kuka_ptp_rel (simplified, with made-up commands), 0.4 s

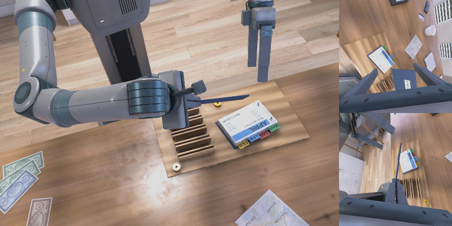R joints 84 14 -63 70 112 -95 -2, 633 55 236, -34 54 -77, 78 -30 -55, 3. L joints 83 53 -58 117 -99 91 125, 628 251 254, 44 -23 -87, 79 -37 49, 128. Torso joints 587. Base. Camera 1074 -149 868, -57 16 -81, 41 90 -11

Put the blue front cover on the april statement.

R: PTP_REL {A1 -2.17, A2 -3.16, A3 3.24, A4 -5.26, A5 7.00, A6 0.67, A7 7.66}
R: GRIP(0.0)
L: PTP_REL {A1 0.31, A2 0.51, A3 1.43, A4 0.96, A5 0.45, A6 -1.35, A7 -2.08}
